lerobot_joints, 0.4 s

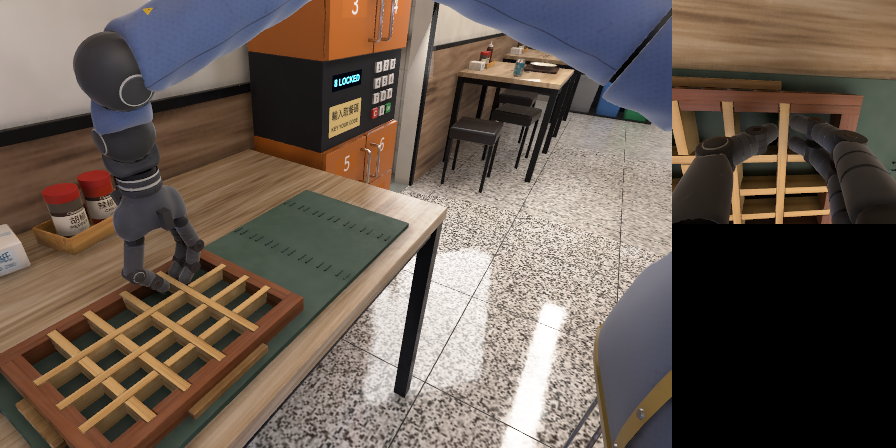R joints 113 11 -126 89 -64 22 -95, 826 -23 48, -1 -8 -100, -17 -98 8, 12, tips 0 -19 176, 15 16 178, -15 17 178. Torso joints 546. Base. Camera 344 367 489, 34 -79 -50, -91 -42 4
{"j1.pos": 113.0, "j2.pos": 11.1, "j3.pos": -125.9, "j4.pos": 89.2, "j5.pos": -64.2, "j6.pos": 22.0, "j7.pos": -95.0, "grip.pos": 8, "thumb_x.pos": 0.0, "thumb_y.pos": -18.6, "thumb_z.pos": 175.8, "index_x.pos": 15.2, "index_y.pos": 16.0, "index_z.pos": 177.9, "middle_x.pos": -15.2, "middle_y.pos": 16.6, "middle_z.pos": 177.5, "t1.pos": 545.8, "forward.pos": 0.0, "left.pos": 0.0, "turn_left.pos": 0.0}

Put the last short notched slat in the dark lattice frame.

{"j1.pos": 116.4, "j2.pos": 10.7, "j3.pos": -124.6, "j4.pos": 90.1, "j5.pos": -65.7, "j6.pos": 25.0, "j7.pos": -94.3, "grip.pos": 15, "thumb_x.pos": 0.0, "thumb_y.pos": -23.1, "thumb_z.pos": 175.9, "index_x.pos": 15.2, "index_y.pos": 21.5, "index_z.pos": 177.9, "middle_x.pos": -15.2, "middle_y.pos": 21.5, "middle_z.pos": 177.6, "t1.pos": 546.2, "forward.pos": 0.1, "left.pos": 0.0, "turn_left.pos": 0.0}
